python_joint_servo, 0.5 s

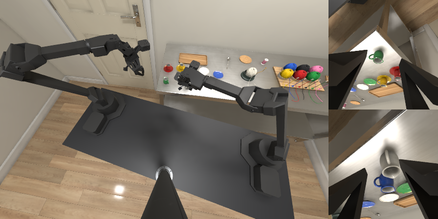R joints 70 42 59 -24 78 89, 325 15 82, 39 -10 -92, 26 97 0, 42. L joints 42 -30 128 1 62 -3, 256 286 193, 24 -24 -94, 71 70 0, 42. Camera -148 19 665, 41 13 -90, 31 -95 0
right.servo_j([1.219, 0.729, 1.027, -0.421, 1.365, 1.561])
right.gripper.move(0.042)
left.servo_j([0.738, -0.518, 2.239, 0.021, 1.075, -0.061])
left.gripper.move(0.042)

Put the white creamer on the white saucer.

right.servo_j([1.219, 0.784, 0.963, -0.421, 1.380, 1.565])
left.servo_j([0.709, -0.557, 2.250, 0.032, 1.108, -0.098])
